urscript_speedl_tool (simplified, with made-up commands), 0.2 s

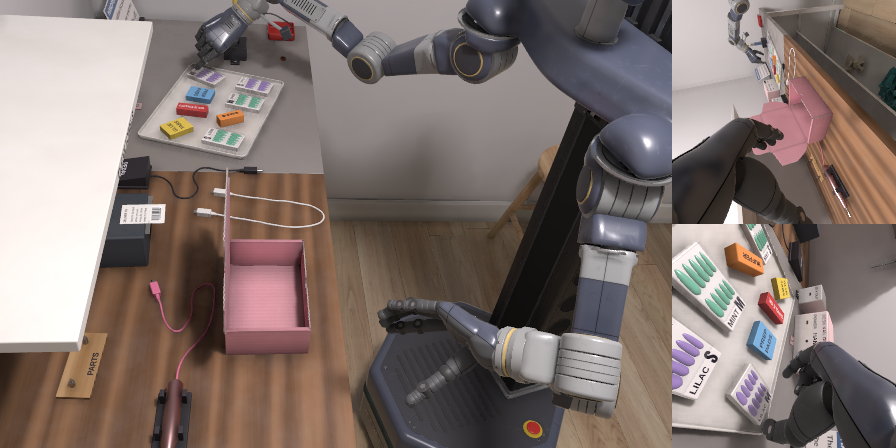R -234 843 1459, -51 82 26, -46 0 -89, 37, tips 15 11 124, 15 83 125, 6 44 74, -10 40 66, -21 39 60. L 159 720 517, -83 53 -15, 17 0 -98, 96, tips 15 12 123, 21 -106 124, 4 -106 125, -13 -107 122, -28 -104 102. Base. Camera 904, 7 68 73, 100 -10 0

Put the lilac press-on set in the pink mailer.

right: speedl(in_tool([0.038, 0.004, 0.082, 0.00, 0.00, 0.00]), a=5)
right: rq_move(154)
right: set_thumb([0.000, 0.000, 0.000])
right: set_index([0.000, 0.000, 0.000])
right: set_middle([0.000, 0.000, 0.000])
right: set_ring([0.000, 0.000, 0.000])
right: set_little([0.000, 0.000, 0.000])
left: speedl(in_tool([0.000, 0.000, 0.000, 0.00, 0.00, 0.00]), a=5)
left: rq_move(0)
left: set_thumb([0.000, 0.000, 0.000])
left: set_index([0.000, 0.000, 0.000])
left: set_middle([0.000, 0.000, 0.000])
left: set_ring([0.000, 0.000, 0.000])
left: set_little([0.000, 0.000, 0.000])
set_base([0.000, 0.000, 0.00])
